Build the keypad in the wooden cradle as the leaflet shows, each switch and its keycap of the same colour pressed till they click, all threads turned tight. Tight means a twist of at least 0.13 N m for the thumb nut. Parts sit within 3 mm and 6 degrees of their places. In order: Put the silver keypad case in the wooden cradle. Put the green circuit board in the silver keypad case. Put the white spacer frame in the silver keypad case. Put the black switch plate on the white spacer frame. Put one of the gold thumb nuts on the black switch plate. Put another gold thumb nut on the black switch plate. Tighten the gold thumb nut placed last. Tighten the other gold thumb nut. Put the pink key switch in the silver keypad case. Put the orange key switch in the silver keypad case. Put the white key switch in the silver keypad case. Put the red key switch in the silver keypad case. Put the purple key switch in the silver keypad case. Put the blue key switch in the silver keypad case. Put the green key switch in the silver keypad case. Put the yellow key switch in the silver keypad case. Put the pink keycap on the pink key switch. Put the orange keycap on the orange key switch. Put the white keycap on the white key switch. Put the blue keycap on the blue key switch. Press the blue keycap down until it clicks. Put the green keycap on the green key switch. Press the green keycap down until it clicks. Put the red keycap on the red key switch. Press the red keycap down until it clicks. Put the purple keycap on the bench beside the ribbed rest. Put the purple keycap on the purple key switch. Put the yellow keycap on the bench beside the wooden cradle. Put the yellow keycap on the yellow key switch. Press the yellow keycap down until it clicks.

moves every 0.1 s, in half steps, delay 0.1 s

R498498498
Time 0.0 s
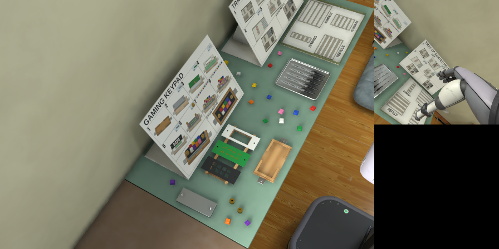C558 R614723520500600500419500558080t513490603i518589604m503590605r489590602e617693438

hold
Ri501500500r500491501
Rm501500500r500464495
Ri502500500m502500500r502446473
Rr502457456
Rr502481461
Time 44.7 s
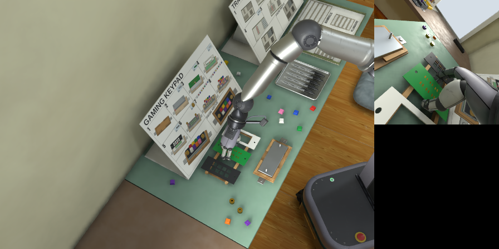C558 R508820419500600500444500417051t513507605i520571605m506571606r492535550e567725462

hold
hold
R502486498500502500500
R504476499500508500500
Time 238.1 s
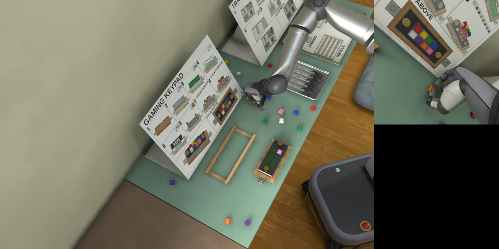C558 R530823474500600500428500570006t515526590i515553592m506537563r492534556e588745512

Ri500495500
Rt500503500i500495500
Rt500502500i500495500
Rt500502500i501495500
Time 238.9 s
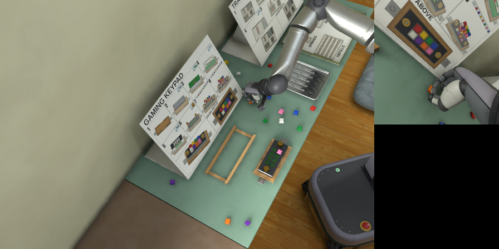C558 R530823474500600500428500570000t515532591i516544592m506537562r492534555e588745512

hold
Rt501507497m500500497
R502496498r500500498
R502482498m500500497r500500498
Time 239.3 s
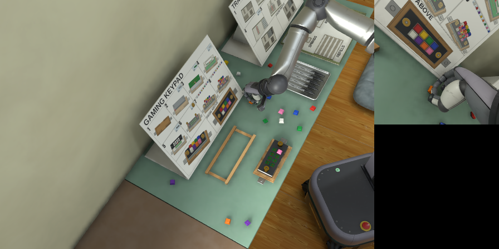C558 R530823474500600500428500570000t515532590i516544592m506537559r492534553e588745512

R503462496
R505436481500496500500m500500497r500500498
R511420459500492500500e506476501
R521432426500490500500e487478480
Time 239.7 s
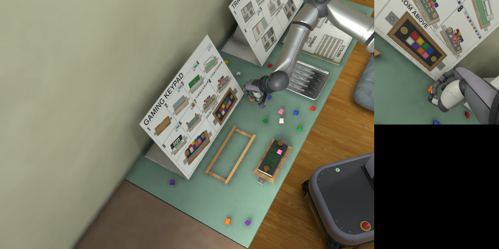C558 R531814471500600500427500568000t514532591i516544592m506537555r492534550e589742513

R529456400500490500500m500500498r500501498
R532482382500488500500
R533494376500488500500
R536498374500488500500m500501499r500501499
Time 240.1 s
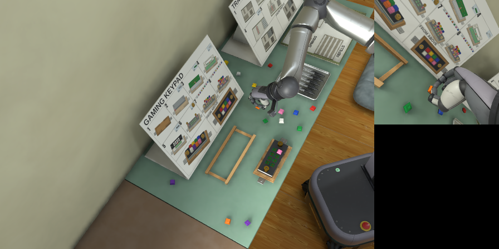C558 R535808455500600500423500564000t514532591i516544592m506537554r492535548e585739507

R536498374500488500500
R536498372500488500500e459496406
R536500374500488500500e464502401
R535500380500488500500e472506404
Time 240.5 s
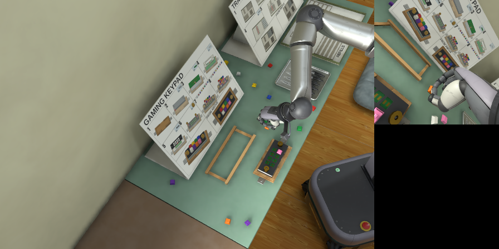C558 R542808430500600500418500557000t514532591i516544592m506538553r492535547e575737486

R533504390500488500500
R527514411
R520524432
R513528460
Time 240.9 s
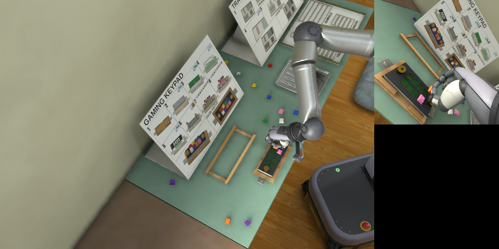C558 R547811413500600501415500553000t514532591i516544592m506538553r492535547e572739471

R507526481
R503518494
hold
hold
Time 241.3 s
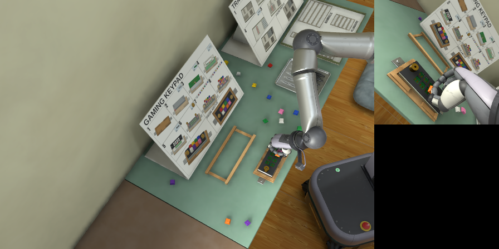C558 R547814411500600500415500553000t514532591i516544592m506538553r492535547e571741468

hold
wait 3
R500500498500514500500
R500502498500524500500
R500506498500522500500
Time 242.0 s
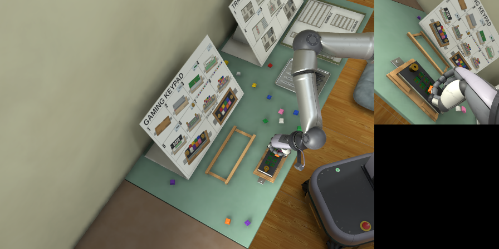C558 R547815411500600500419500558000t514532591i516544592m506538553r492535547e571742467

R502508498500512500500
R502508500
R502506500
R502506500
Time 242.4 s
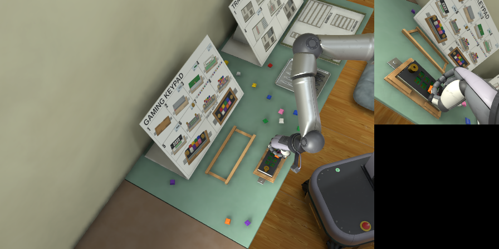C558 R547816411500600500422500562000t514532591i516544592m506538553r492535547e571743465

R502504498
hold
hold
hold
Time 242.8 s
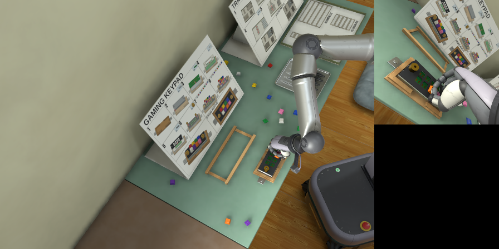C558 R547817411500600500422500562000t514532591i516544592m506538553r492535547e571743465

R502504500
R502508500
R502510500
R500510498
R500514498
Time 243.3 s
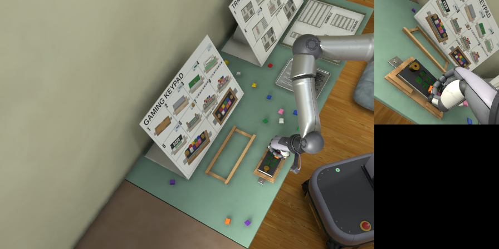C558 R547818411500600500422500562000t514532590i516545592m506538553r492535547e571743465

R500516498
R502516500
R502514500
hold
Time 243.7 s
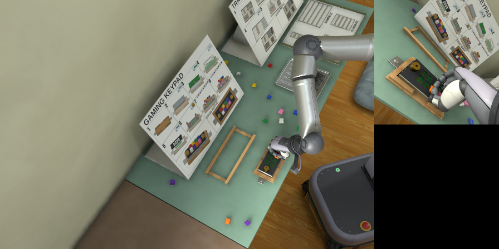C558 R547818411499600500422500562000t514532590i516545591m506538553r492535547e570744465

hold
R502506500t502504499i501495498r500501499
R502500500t500501499i500498499r500501500
R502490500t500499500i500501500r500499500
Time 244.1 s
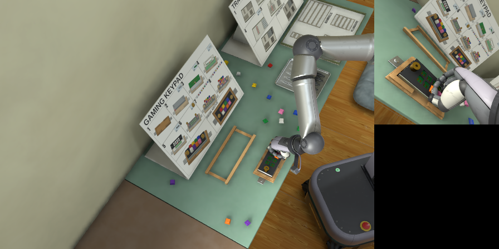C558 R547818411499600500422500562000t514532590i516545591m506538553r492536547e570744465

R502478500t500498500i500502500r500499501
R501462504t500496500i500504500
R500454512t500495500i499507500m500499503r500499502
R493454543500496500500m500499506r500499505e507476556
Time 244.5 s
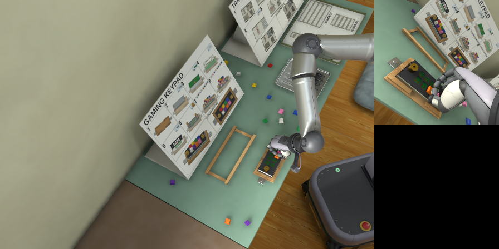C558 R547814411500600500422500562001t514529590i516548591m506538553r492535548e571741467

R486460579500492500500m500499506e513478591
R481472608500486500500t500499501m499500505r500500505
R479484624500482500500m499500504r500500503
R478494628500482500500
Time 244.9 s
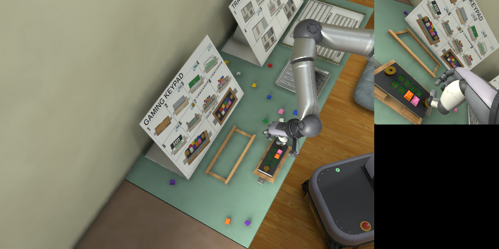C558 R544808425500600500418500558005t514527590i515553591m505536560r492534554e575737485

R480498628500482500500r500500501
R480500628500482500500
R480500630502482500500e578526625
R478500630502480500500
